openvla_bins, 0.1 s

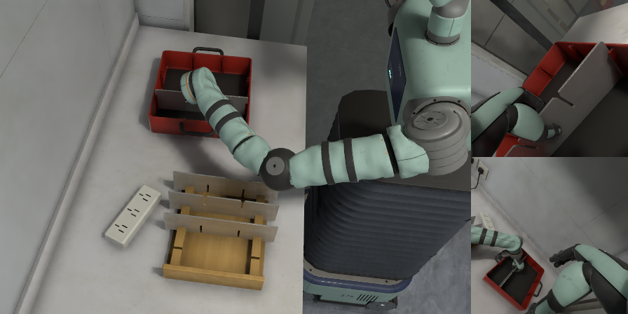R 164 -386 891, -6 59 81, -99 -12 1, 81, tips 13 -10 103, 18 89 104, 3 90 105. L -92 -156 1239, -14 52 84, -6 84 -53, 0, tips 12 -33 104, 19 -44 106, 4 -45 105. Base. Camera 964, 7 -59 -81

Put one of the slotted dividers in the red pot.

128 128 128 128 128 128 255 128 128 128 128 128 128 128 128 128 128 128 128 128 128 128 6 128 128 128 128 127 128 128 127 128 128 128 128
